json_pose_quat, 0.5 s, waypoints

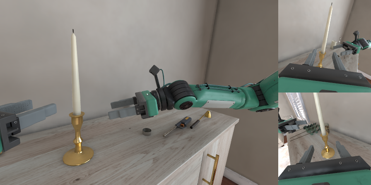R 539 -39 155, 55 80 -24, 83 -56 0, 72. L 531 143 197, 57 -82 0, -82 -57 0, 52. Camera 204 164 301, 73 -65 -22, -65 -75 6
{"right": {"position": [0.539, -0.039, 0.155], "rotation": [0.286, -0.696, -0.370, -0.545], "gripper": 0.072}, "left": {"position": [0.531, 0.143, 0.197], "rotation": [0.329, 0.627, -0.328, 0.625], "gripper": 0.052}}

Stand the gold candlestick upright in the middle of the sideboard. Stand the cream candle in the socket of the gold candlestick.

{"right": {"position": [0.539, -0.039, 0.154]}, "left": {"position": [0.532, 0.142, 0.197]}}
